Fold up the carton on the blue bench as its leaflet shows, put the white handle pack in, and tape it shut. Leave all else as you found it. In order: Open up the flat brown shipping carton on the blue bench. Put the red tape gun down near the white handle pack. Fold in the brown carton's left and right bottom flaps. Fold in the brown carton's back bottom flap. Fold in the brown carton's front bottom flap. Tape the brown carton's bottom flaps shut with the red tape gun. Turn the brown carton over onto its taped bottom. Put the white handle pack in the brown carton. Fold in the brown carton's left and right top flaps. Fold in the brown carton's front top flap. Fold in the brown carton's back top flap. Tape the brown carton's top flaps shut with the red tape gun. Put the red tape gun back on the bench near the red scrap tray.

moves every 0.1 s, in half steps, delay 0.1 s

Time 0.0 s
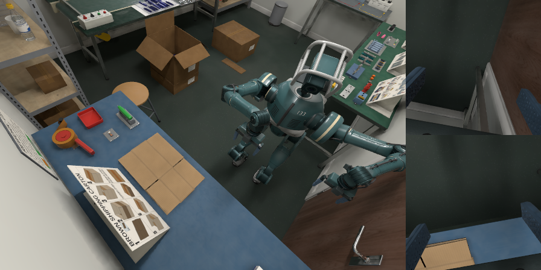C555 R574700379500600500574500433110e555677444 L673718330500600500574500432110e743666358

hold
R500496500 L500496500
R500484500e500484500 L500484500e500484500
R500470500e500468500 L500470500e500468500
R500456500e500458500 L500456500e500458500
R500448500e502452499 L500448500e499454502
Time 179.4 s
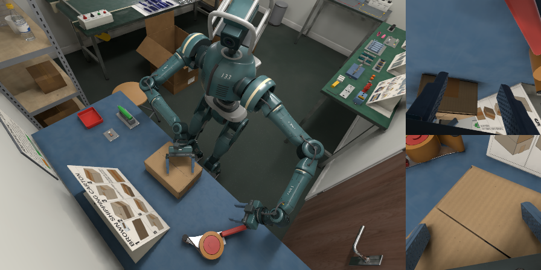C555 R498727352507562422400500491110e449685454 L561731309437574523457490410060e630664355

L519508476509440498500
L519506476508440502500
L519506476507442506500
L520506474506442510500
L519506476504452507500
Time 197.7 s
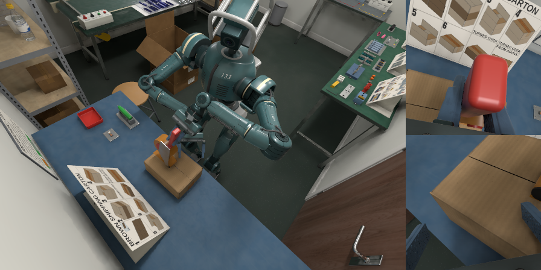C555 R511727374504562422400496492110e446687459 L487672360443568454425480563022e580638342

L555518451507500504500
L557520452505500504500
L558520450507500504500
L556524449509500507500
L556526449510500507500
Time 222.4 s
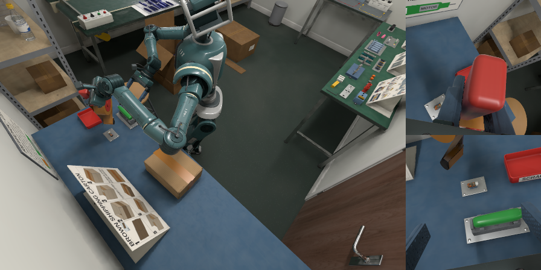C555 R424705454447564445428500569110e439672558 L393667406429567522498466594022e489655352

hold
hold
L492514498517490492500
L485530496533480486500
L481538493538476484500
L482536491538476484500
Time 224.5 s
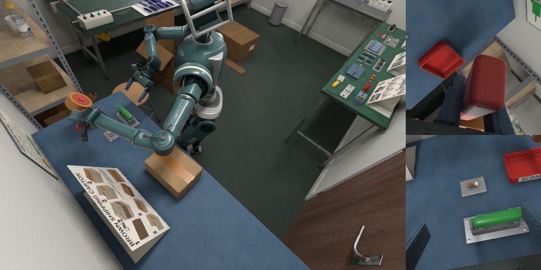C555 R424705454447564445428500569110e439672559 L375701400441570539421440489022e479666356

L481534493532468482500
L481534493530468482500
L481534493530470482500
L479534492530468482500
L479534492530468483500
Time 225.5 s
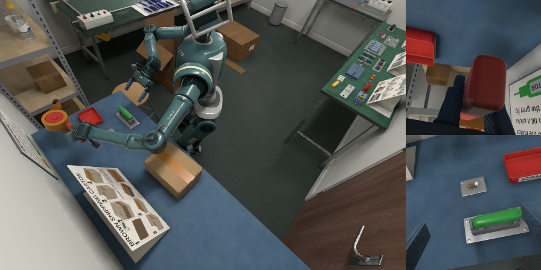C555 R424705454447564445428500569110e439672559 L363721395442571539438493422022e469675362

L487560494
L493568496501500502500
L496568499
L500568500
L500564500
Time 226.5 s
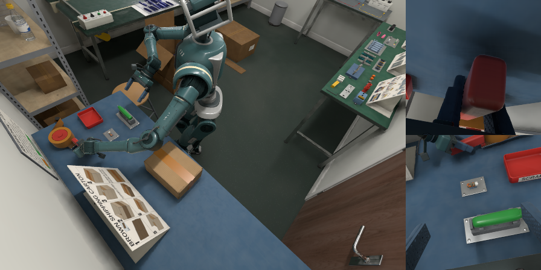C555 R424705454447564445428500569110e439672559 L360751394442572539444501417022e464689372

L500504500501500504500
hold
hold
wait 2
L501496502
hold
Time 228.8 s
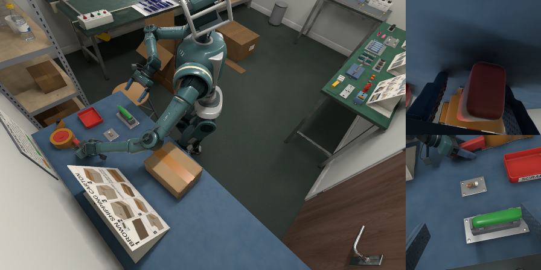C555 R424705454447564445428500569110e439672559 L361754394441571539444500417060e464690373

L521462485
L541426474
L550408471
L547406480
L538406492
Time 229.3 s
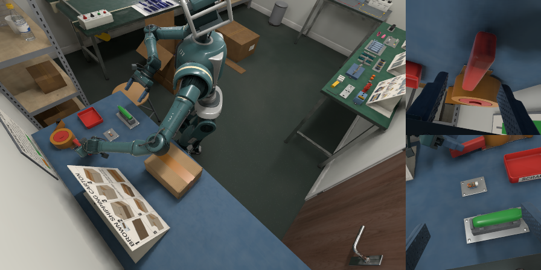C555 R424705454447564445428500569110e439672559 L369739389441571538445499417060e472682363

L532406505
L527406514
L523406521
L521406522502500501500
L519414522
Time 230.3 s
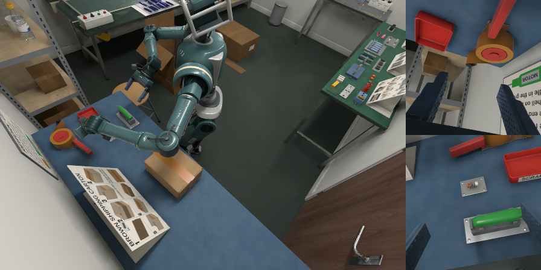C555 R424705454447564445428500569110e439672559 L379704394441571539445500417060e484664354

hold
hold
hold
hold
hold
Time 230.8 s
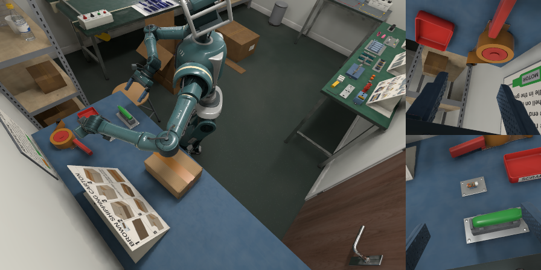C555 R424705454447564445428500569110e439672559 L379704394441571539445500417060e484664354

hold
hold
hold
hold
hold
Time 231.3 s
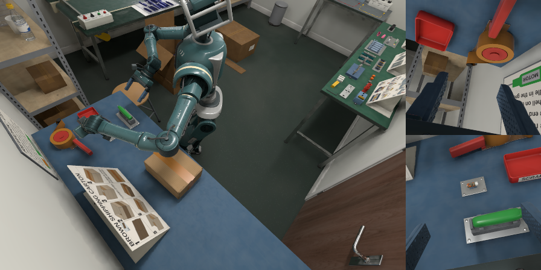C555 R424705454447564445428500569110e439672559 L379704394441571539445500417060e484664354

done
